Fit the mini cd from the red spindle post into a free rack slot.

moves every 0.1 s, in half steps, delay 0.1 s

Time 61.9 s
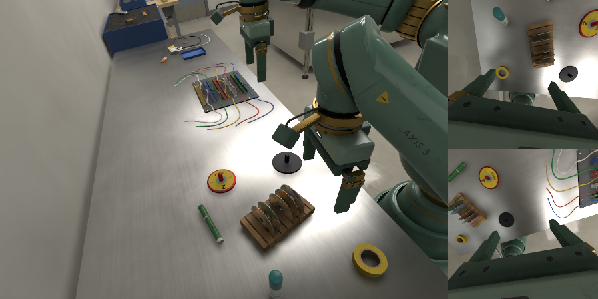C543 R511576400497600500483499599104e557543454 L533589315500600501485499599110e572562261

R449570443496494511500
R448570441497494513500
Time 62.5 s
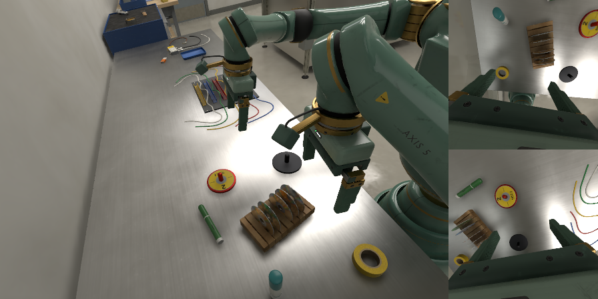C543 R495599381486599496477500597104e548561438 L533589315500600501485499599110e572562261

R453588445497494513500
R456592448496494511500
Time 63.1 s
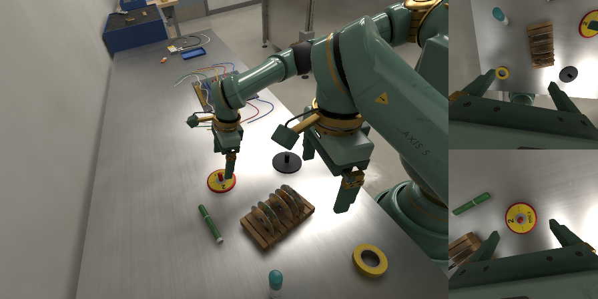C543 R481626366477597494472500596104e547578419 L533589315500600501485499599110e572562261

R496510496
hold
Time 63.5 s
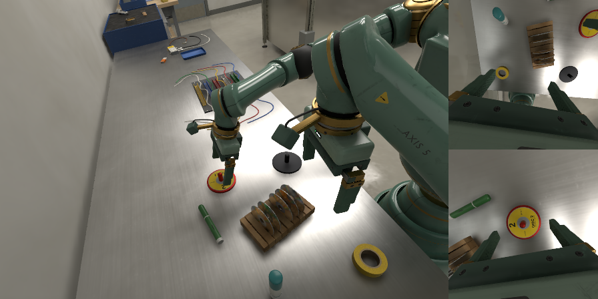C543 R480629365476597493471500596104e548580417 L533589315500600501485499599110e572562261

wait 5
R503498501
hold
hold
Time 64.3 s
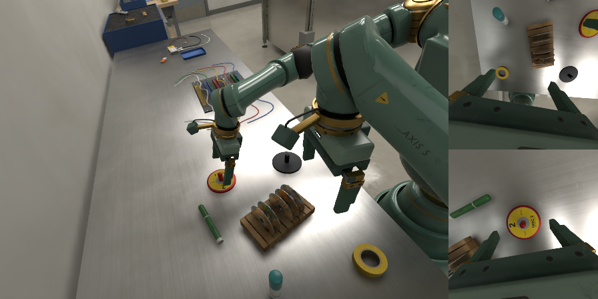C543 R480629365476597493471500596104e548580417 L533589315500600501485499599110e572562261

hold
R499506498
R496514497
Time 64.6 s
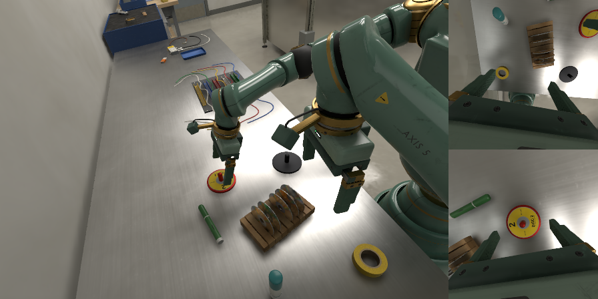C543 R480629365476597493471500596104e548580417 L533589315500600501485499599110e572562261

R494528496
R491538495
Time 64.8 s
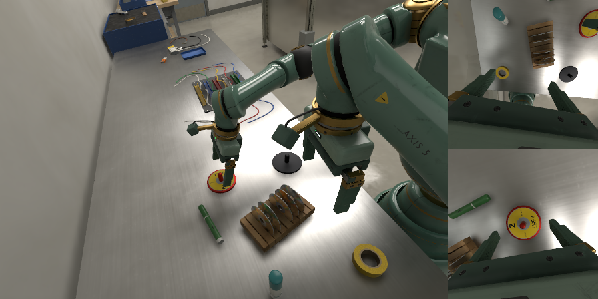C543 R480630365476597493471500596104e548580416 L533589315500600501485499599110e572562261

R489538496
R492534497
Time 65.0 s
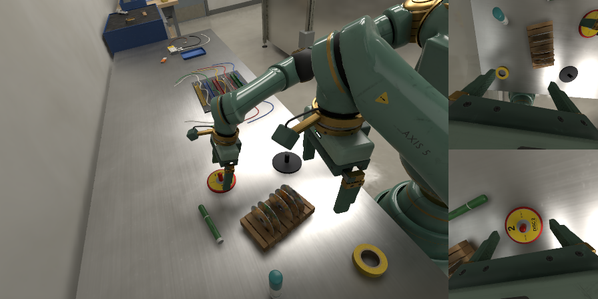C543 R479634365476597493471500596104e548582414 L533589315500600501485499599110e572562261

R495522498
R498510501
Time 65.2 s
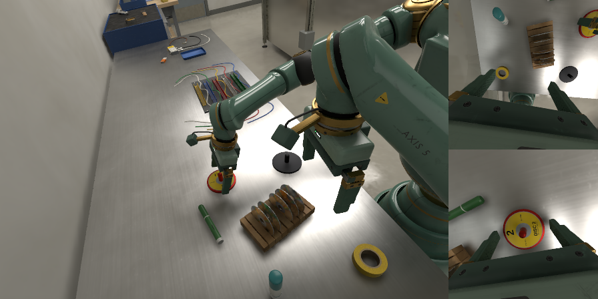C543 R478638364476597493471500596104e549583412 L533589315500600501485499599110e572562261

R500502500
hold
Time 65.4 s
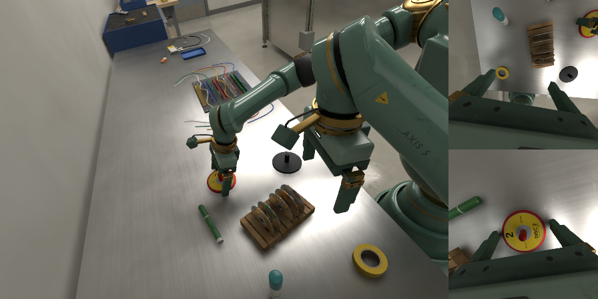C543 R477640364476597493471500596104e549583411 L533589315500600501485499599110e572562261

hold
R502498499500500500475
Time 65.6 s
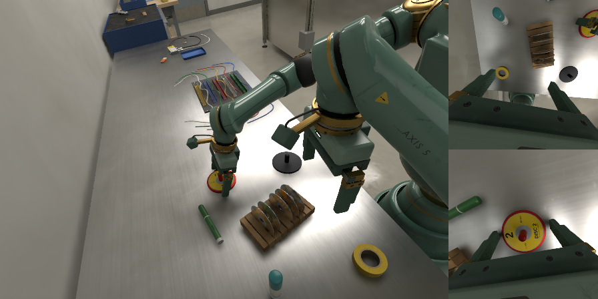C543 R477640364476597493471500596104e549584411 L533589315500600501485499599110e572562261

hold
R500498500
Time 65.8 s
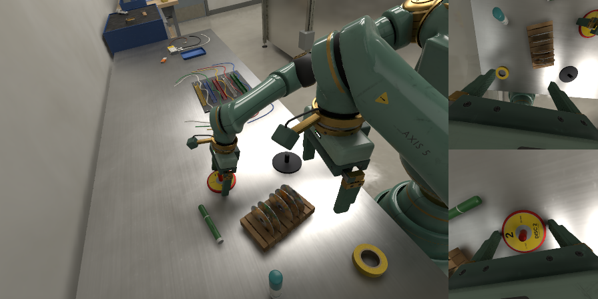C543 R477640364476597493471500596089e549584411 L533589315500600501485499599110e572562261

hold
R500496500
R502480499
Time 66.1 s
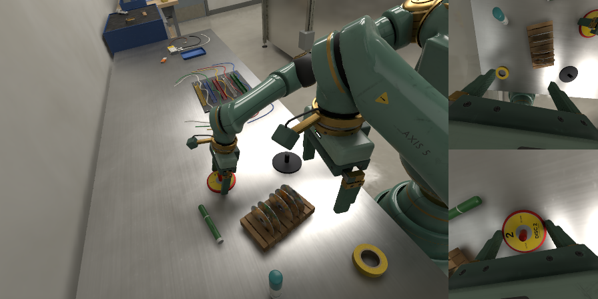C543 R477640364476597493471500596089e549584411 L533589315500600501485499599110e572562261

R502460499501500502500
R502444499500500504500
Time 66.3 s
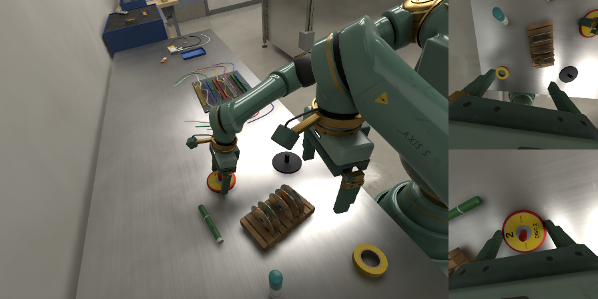C543 R477639364476597493471500596089e549583411 L533589315500600501485499599110e572562261

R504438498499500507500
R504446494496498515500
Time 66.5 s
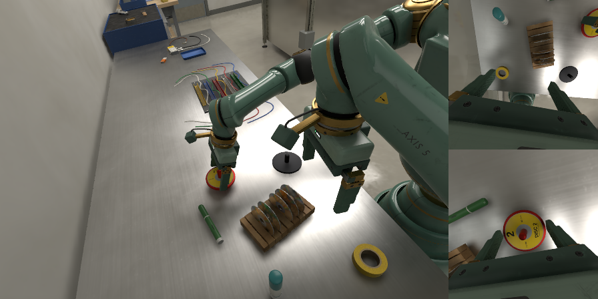C543 R477633364474596493471499596090e548581413 L533589315500600501485499599110e572562261

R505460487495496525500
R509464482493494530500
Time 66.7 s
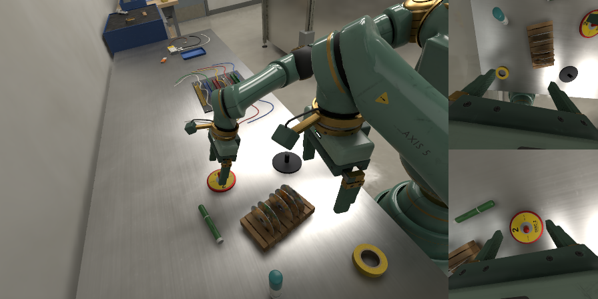C543 R477627363469595492471499596082e548580417 L533589315500600501485499599110e572562261

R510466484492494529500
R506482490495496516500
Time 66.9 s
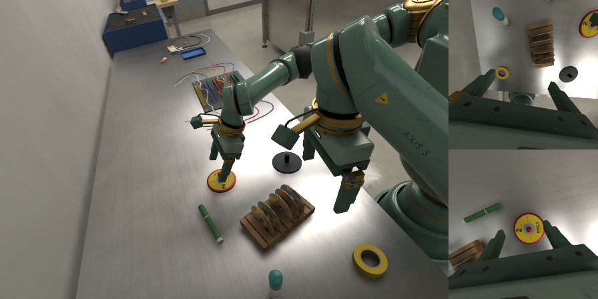C543 R478623361459590489469498595079e548581422 L533589315500600501485499599110e572562261

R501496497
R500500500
